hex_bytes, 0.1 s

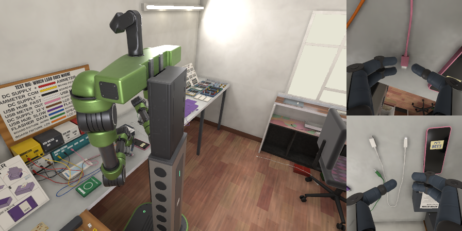R -215 829 1284, 0 100 0, -49 0 -87, 28, tips 0 -23 129, 12 22 130, -12 22 130. L -298 936 1046, 2 100 -5, 24 4 97, 27, tips 0 22 129, 12 -22 131, -12 -21 131. Base. Camera 1757, 1 50 86, 100 -2 0

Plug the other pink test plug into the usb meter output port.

800800800800800800C6A800800800800800800800800800804800844800800800C94800800800800800800800800800800800800
